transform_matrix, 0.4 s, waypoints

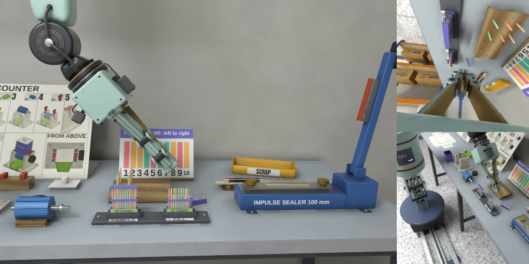R 702 402 119, 67 3 -74, 1 100 5, 4. Camera 698 -339 332, 10 98 -19, 100 -9 3
matrix: -0.742 0.006 0.671 0.702 0.037 0.999 0.032 0.402 -0.670 0.049 -0.741 0.119; gripper: 0.004

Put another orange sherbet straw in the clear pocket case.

matrix: -0.760 0.006 0.650 0.626 0.096 0.990 0.104 0.494 -0.643 0.141 -0.753 0.115; gripper: 0.006
